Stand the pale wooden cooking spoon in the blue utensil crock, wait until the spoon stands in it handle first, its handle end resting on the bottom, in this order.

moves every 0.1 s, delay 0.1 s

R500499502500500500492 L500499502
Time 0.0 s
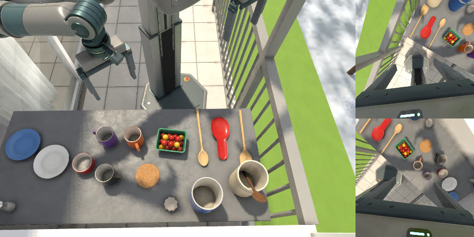C563 R454654362500600500420500440128e377607392 L563643414500600500420500440128e601534478

R511505499500502500500
R528513496500504500485
R546523492500507500500e546567445
R559531488500509500477e559567441
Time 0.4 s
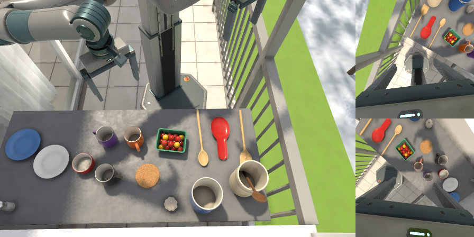C563 R458656361500600500419500442128e379611389 L562643415500600500420500440128e601534478

R566535487499510500500e562551447
R568536487499510500493e559534455
R567538489499510500500e555520462
R566540489499510500492e552513467
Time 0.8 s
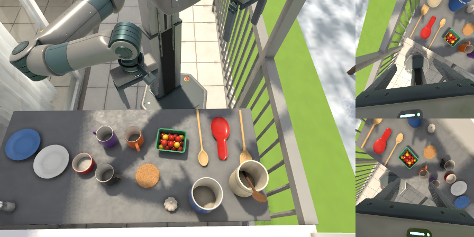C563 R477667357500600500413500451098e397630372 L563643414500600500420500440128e601534478

R564542488499510500500e553511470
R563544487499510500493
R561547488499510499500
R560550489498510499492
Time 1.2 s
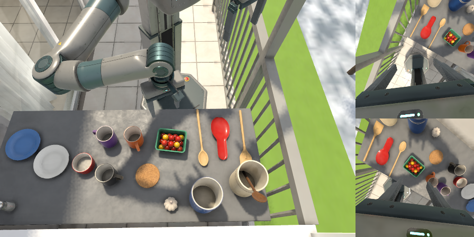C563 R496680352499600500408500460083e413634361 L562643414500600500420500440128e601534478

R557553490498511499500
R555555490498511499493
R552558490499511499500
R549561491499510499492
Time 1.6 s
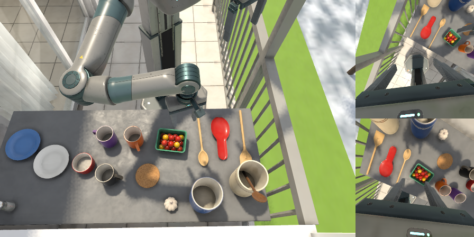C563 R514696349499600499404499471068e430643356 L563643414500600500420500440128e601534479

R544565492499510499500
R540568493499510499500
R533571494499511499500
R527573495499511499500
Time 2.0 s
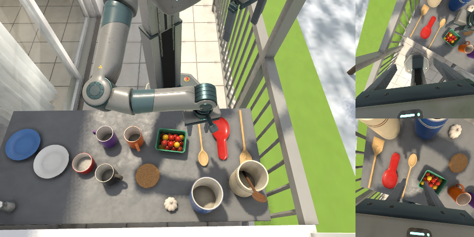C563 R528716346499600499402499481060e443654356 L563643414500600500420500440128e601534479

R519572497499510499500
R512568498499509499500
R506553499499507499500
R502534500
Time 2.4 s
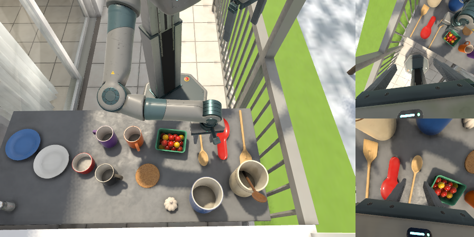C563 R534737344499600499400499491060e451664359 L563643414500600500420500440128e601534479

hold
hold
R499501501
hold
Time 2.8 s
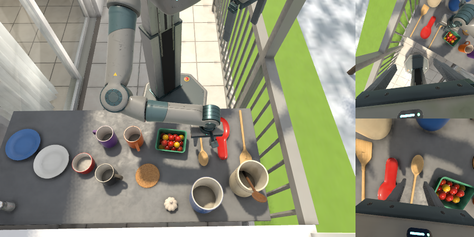C563 R535744344500600499400500494060e452668361 L562643414500600500420500440128e601534479

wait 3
R500498502
hold
hold
R500498502
hold
hold
R500512501499501500480
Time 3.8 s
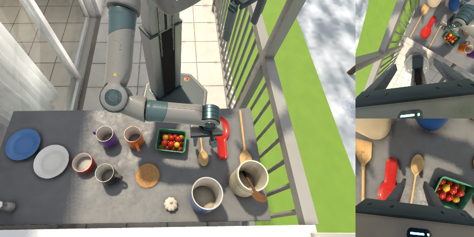C563 R534743344500600499400500494060e451668361 L563643414500600500420500440128e601534478

R500525501
R500532501
R500528501
R500518501500500500500
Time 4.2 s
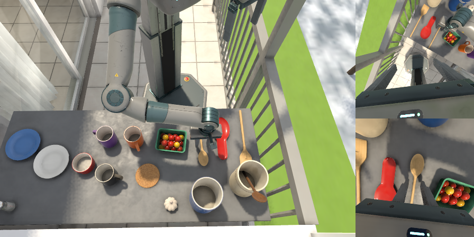C563 R534750344500600498400500495040e452670362 L562643414500600500420500440128e601534478

R500510502
hold
R500500501500500500460
R500499501
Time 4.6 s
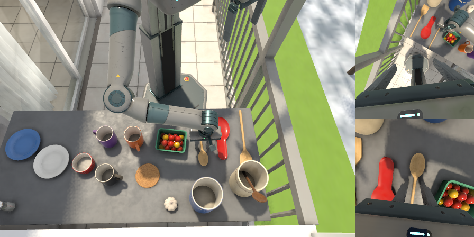C563 R534754344500600498400500495038e452672363 L563643414500600500420500440128e601534478

hold
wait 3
R500483501499500500500
R500466501498500500500
R500447500497500500500
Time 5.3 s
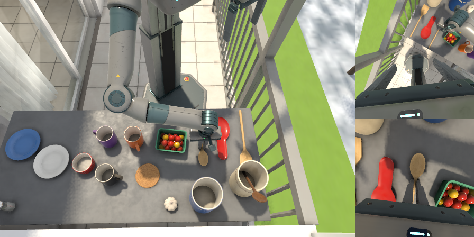C563 R534753344500600498400500495009e452672363 L563643414500600500420500440128e601534478

R500436501497500500500
R500430500497500500500
R500427498497499500500
R501427493495498500500
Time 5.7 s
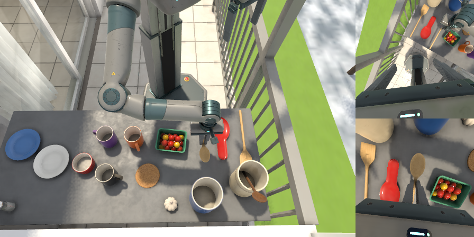C563 R534736344501600495400500495009e450665359 L562643414500600500420500440128e601534478

R502428485493497500500
R504433473489495498500
R506438462486492497500
R508445450484490496500
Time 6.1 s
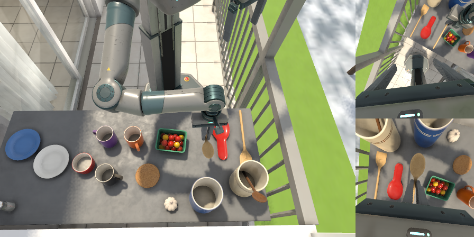C563 R535715340501599488400500492009e450655355 L563643414500600500420500440128e601534478

R509452443482488495500e496479494
R510457438481487494500
R512460437480486492500
R512460436480486492500
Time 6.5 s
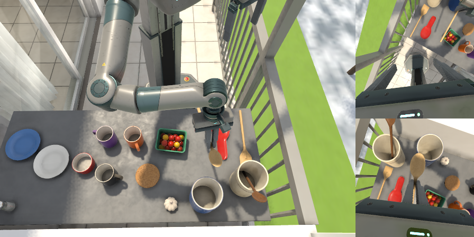C563 R538700323508596472402503480009e449648353 L563643414500600500420500440128e601534478

R512460437480486491500
R512460436480486490500
R512461438480485490500
R512462441481486490500
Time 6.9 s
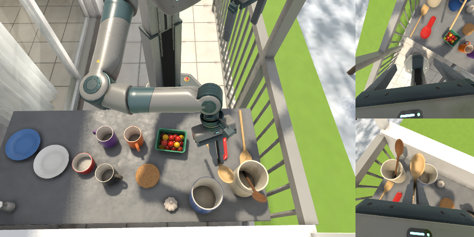C563 R541688304522587456406506465009e445643352 L562643414500600500420500440128e601534479

R511465447483487490500
R508473462488491493500
hold
R502492492
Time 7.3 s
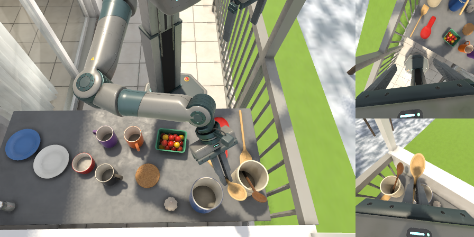C563 R544678287536576446413507452009e441641353 L562643414500600500420500440128e601534479

R501497499498499499500
R501498501
hold
hold
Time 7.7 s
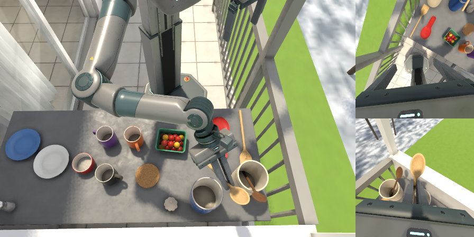C563 R545676284539573444414507450009e441641353 L563643414500600500420500440128e601534479

R504490487496496497500
R507481472492493494500
R510472458489489491500
R511470452486487489500
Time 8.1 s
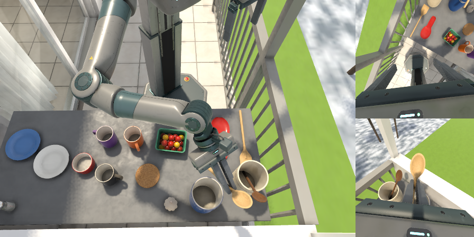C563 R546674279543570443416507446009e440641353 L563643414500600500420500440128e601534479

R508483456485487488500
R504503466485489488500
R498528484488492490500
R493546499491496493500
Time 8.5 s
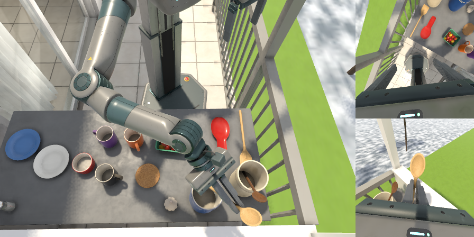C563 R548670266558556441425508434009e439642353 L563643414500600500420500440128e601534479

R489558510493498495500
R488564516495499496500
R488565518495500497500
R489562518496500497500
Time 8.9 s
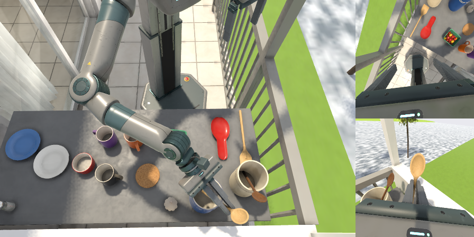C563 R545687268563548438427507432009e434651357 L562643414500600500420500440128e601534479

R491553516496500498500
R492543513497500498500
R494531510
R495522508
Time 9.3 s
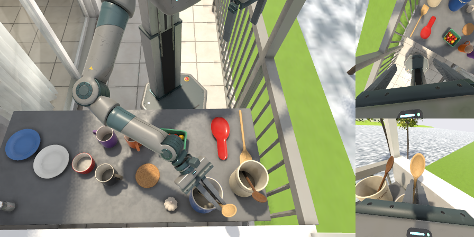C563 R542704272564544437428506431009e430662363 L562643414500600500420500440128e601534479

R497512505499500499500
R499506504
hold
hold
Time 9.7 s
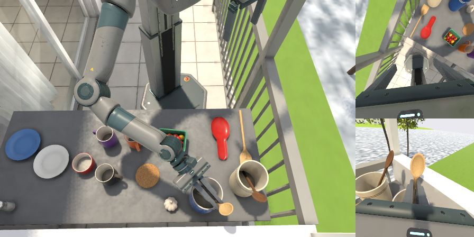C563 R542707273564542436428506431009e430666365 L562643415500600500420500440128e601534479

hold
R500501502501500500540
R499498503
R493488509
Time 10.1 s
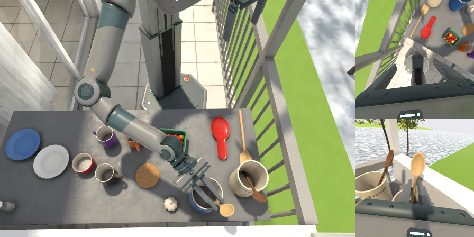C563 R542708273564543436428507431036e430667365 L563643414500600500420500440128e601534478

R484477518
R474470527499500500500
R468466533
R465462536
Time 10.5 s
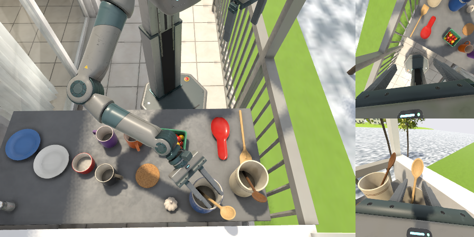C563 R537702278564542436427507431049e424664366 L563643414500600500420500440128e601534479

R464462537
R466463536
R469466533
R478475525
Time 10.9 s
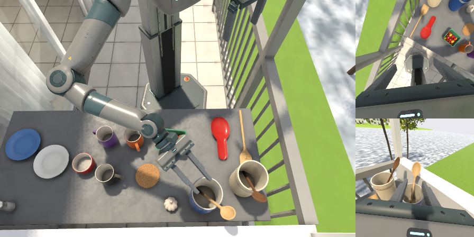C563 R526691288564542436427506432049e409657371 L562643414500600500420500440128e601534479

hold
hold
hold
hold
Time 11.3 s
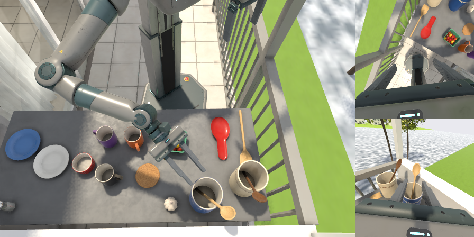C563 R522687293564542436428506431049e402652373 L562643415500600500420500440128e601534479

hold
hold
hold
hold
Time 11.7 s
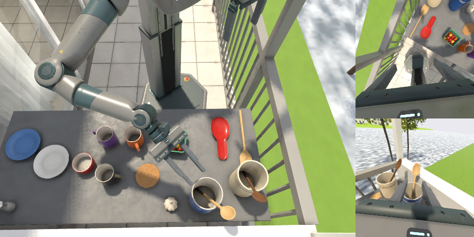C563 R522687293564542436428506431049e402651373 L563643414500600500420500440128e601534479

hold
hold
hold
hold
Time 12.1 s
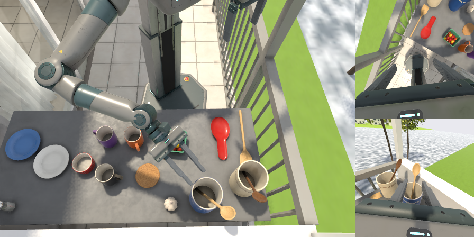C563 R522687293564542436428506431049e402651373 L562643414500600500420500440128e601534479

hold
hold
hold
hold
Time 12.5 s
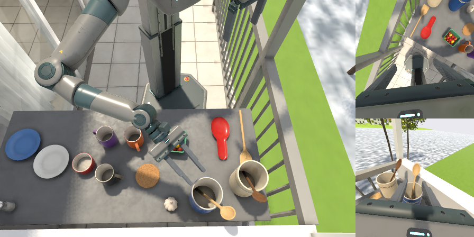C563 R522687293564542436428506431049e402651373 L562643414500600500420500440128e601534479

hold
hold
hold
hold
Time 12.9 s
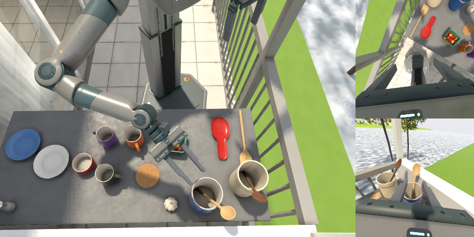C563 R522687293564542436428506431049e402651373 L562643414500600500420500440128e601534479

done
